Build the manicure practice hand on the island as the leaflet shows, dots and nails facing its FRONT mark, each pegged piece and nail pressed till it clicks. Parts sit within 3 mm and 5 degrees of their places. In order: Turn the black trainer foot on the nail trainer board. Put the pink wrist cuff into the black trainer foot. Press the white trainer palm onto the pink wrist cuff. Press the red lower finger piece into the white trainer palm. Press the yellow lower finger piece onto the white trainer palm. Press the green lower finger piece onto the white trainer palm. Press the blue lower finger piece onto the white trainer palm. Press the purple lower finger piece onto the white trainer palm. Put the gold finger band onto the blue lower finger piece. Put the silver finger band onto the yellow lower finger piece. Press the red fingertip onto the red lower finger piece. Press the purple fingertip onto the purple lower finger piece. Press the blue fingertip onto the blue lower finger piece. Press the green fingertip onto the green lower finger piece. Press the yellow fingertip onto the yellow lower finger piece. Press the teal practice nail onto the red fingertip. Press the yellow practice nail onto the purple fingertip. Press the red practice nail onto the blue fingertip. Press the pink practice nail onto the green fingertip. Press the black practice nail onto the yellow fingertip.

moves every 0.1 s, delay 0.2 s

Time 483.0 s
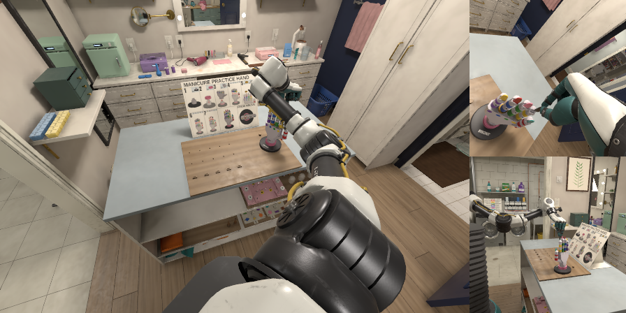C547 R559602420518598502572485567000t515538624i517550625m507545563r490542556l478542551e563584331 E452546

R500507499
R499507499
R498506499
R498504498
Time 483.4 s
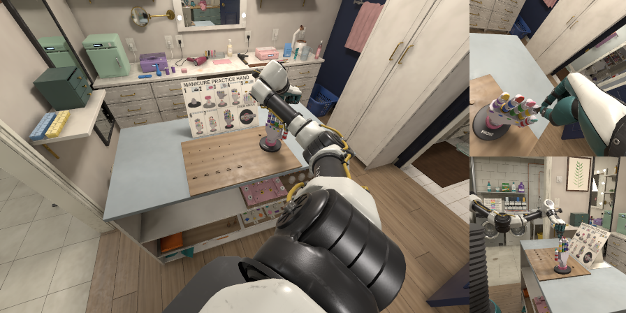C547 R559605420516599504574486565000t515539624i517550625m507545563r490542556l478542551e564584330 E452546

hold
hold
hold
R499502499
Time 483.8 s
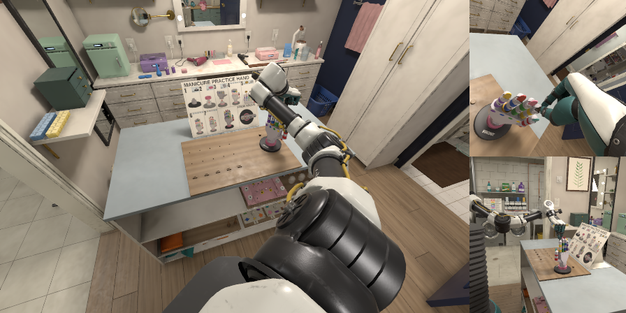C547 R559606420516599504574486565000t515539624i517551625m507545563r490542556l478542551e564585330 E452546

hold
hold
hold
R499503499
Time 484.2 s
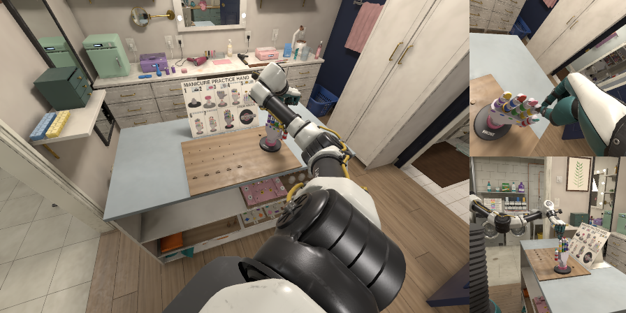C547 R559606420516599504574486565000t515539624i517551625m507545563r490542556l478542551e564585330 E452546

R499504499
R499505498
R499505498
R499505498
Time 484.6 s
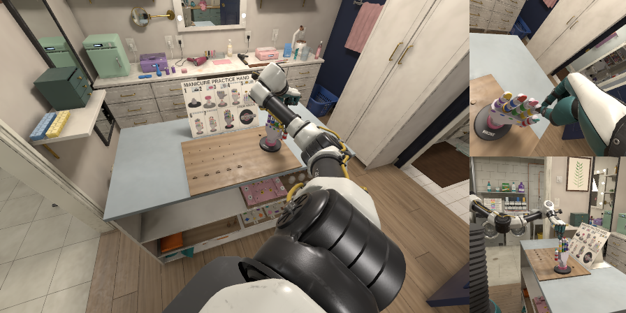C547 R559606420516599504574485565000t515539624i517551625m507545563r490542556l478542551e564585330 E452546

Rt503510496r500501500
R499502499
hold
hold
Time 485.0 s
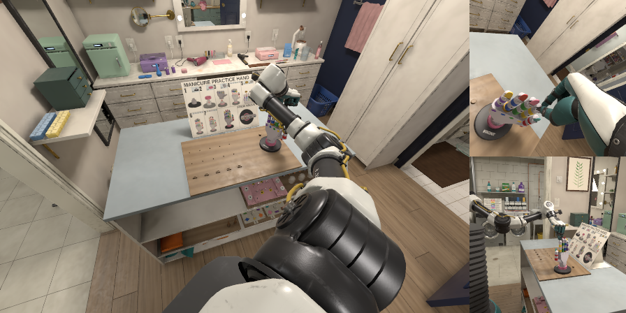C547 R559607420516599504574486565000t515539623i517551625m507545563r490542556l478542551e564585330 E452546

R500499499
R500496499
hold
R499496498
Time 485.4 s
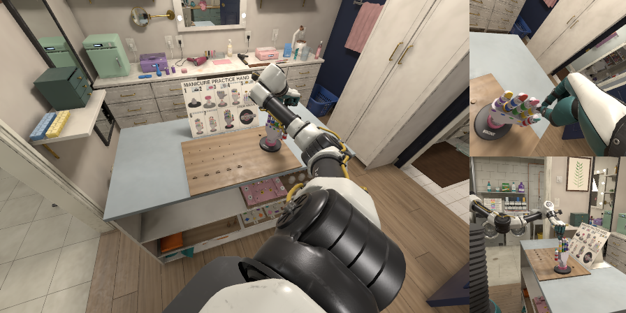C547 R559607420516599503574486565000t515539623i517551625m507545563r490543556l478542551e564585330 E452546

hold
hold
hold
Rt501505498i501495498
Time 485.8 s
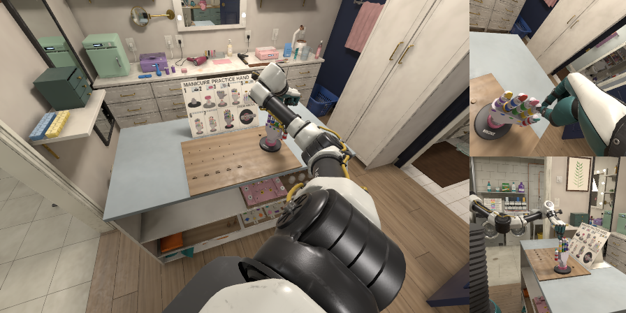C547 R559607420516599503574486565000t516539623i517551625m507545563r490543556l478542551e564585330 E452546

Rt499500500i500499500
Rt500498500i500502500
Rt500496500i499504500
Rt500489500i498514499m500499503r500499502l500499501
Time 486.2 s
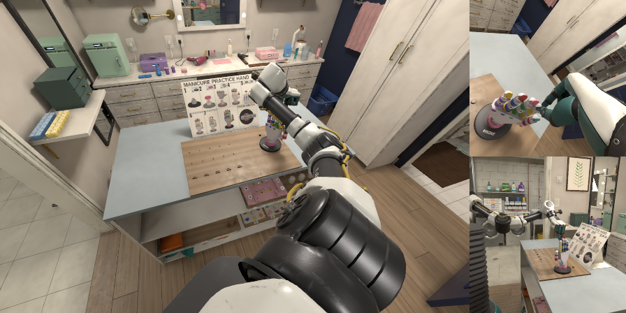C547 R559606420516599503574486565000t515537624i517552626m507545563r490543556l478542551e564585330 E452546

Ri498514500m500497504r500497503l501497503
Rt500495501i499510500m500500505r500498506l501498505
Rm500500504r500499504
R500495499m500500503r500500503l500500502
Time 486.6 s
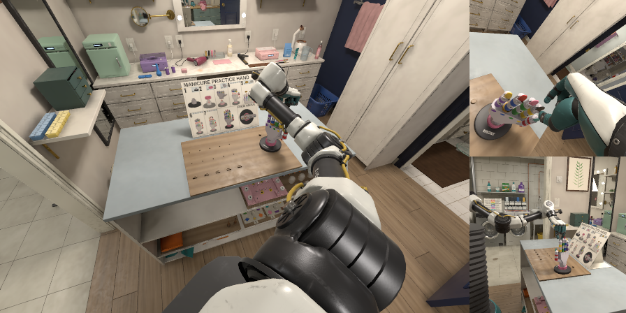C547 R559606420516599503574486565011t515528624i515564625m507543566r490541558l479539553e564585330 E452546

R500487499i500499500m500500502r500500502l500500502
R503476498m500500502r500500502
R509465498499502500500m499500502r500500502l500500502
R519459499499503500500m499500502r500500502l500500502
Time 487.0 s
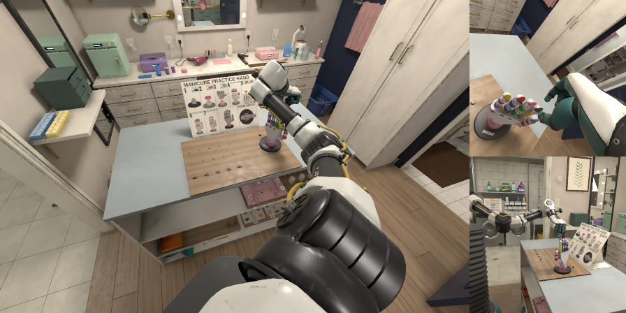C547 R559602420516599503574486565011t515528625i515566625m507543570r490540563l478539557e564583330 E452546

R530458500499504500500m500500502r500500502
R538461500499504499500m500500502l501500502
R541463500498504500500m500500502r500500501
R535470500m500501502
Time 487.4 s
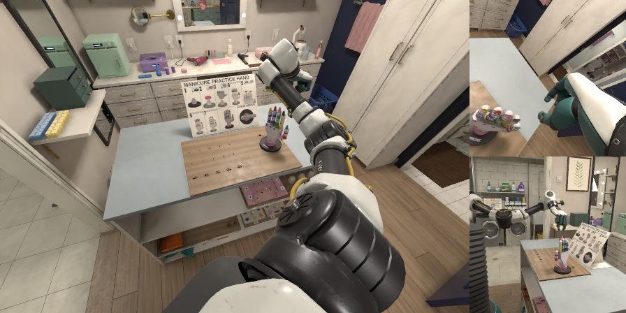C547 R568589420516599501577487562011t515528625i515565625m506543572r490540565l478539559e564577333 E452546

R525477499499502500500
R515485498
R506493498
hold
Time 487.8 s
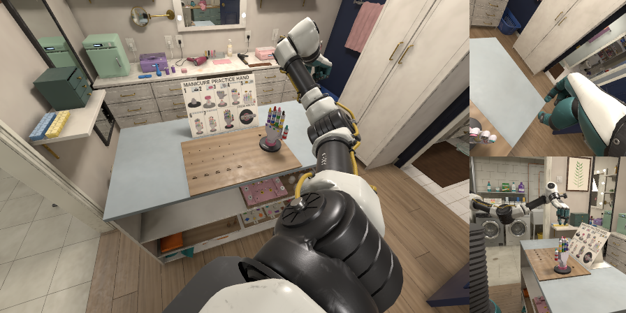C547 R581578421515599499579489560011t515528625i515565625m506544574r490540566l479539560e564570335 E452546

hold
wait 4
R499498497
hold
hold
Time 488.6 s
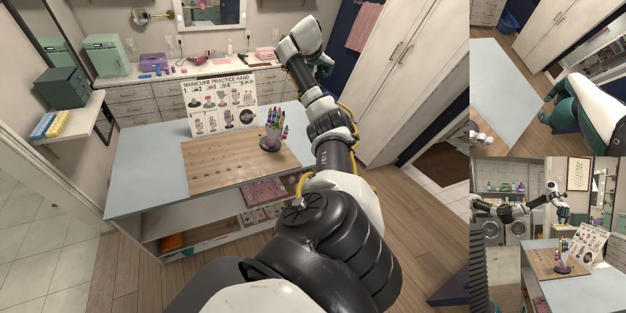C547 R581577421516599499579488560011t515528625i515565625m506544574r490540566l479539560e564570335 E452546

hold
hold
hold
hold
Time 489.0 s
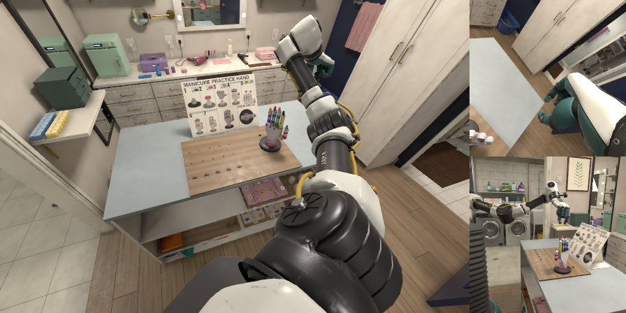C547 R581577421516599499579488560011t515528625i515565625m506544574r490540566l479539560e564570335 E452546

hold
hold
hold
hold
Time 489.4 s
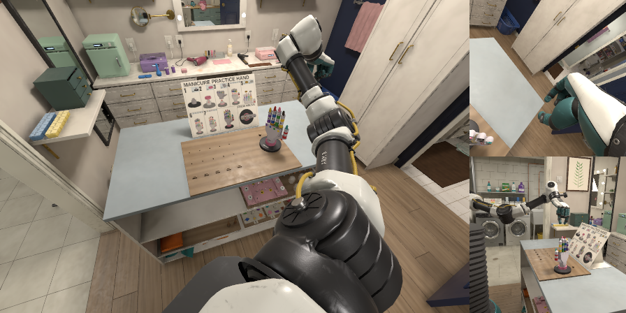C547 R581577421516599499579488560011t515528625i515565625m506544574r490540566l479539560e564570335 E452546

done
